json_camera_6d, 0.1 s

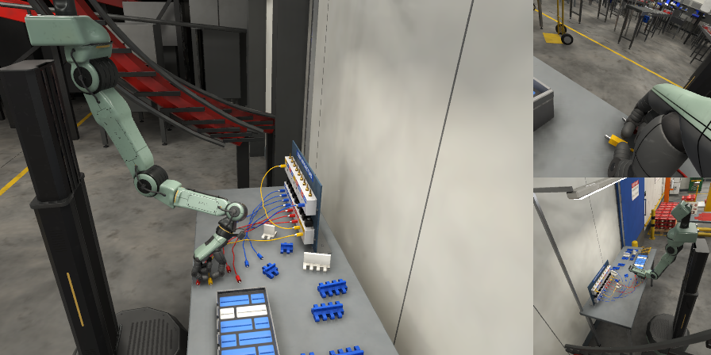R -201 368 1276, 8 98 17, -95 12 -29, 0, tips 23 43 126, 24 72 128, 8 52 86, -14 49 76. Base. Camera 885, 1 -90 -43
{"arm": {"position": [-0.201, 0.368, 1.276], "rotation": [0.304, 0.142, -0.942, -0.950, 0.124, -0.288], "gripper": 0.000, "thumb": [0.023, 0.043, 0.126], "index": [0.024, 0.072, 0.128], "middle": [0.008, 0.052, 0.086], "ring": [-0.014, 0.049, 0.076]}, "base": [0.000, 0.000, 0.000]}

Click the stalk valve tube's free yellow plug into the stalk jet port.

{"arm": {"position": [-0.201, 0.372, 1.279], "rotation": [0.269, 0.161, -0.950, -0.961, 0.113, -0.253], "gripper": 0.011, "thumb": [0.022, 0.035, 0.129], "index": [0.023, 0.078, 0.131], "middle": [0.008, 0.052, 0.090], "ring": [-0.014, 0.049, 0.080]}, "base": [0.000, 0.000, 0.000]}
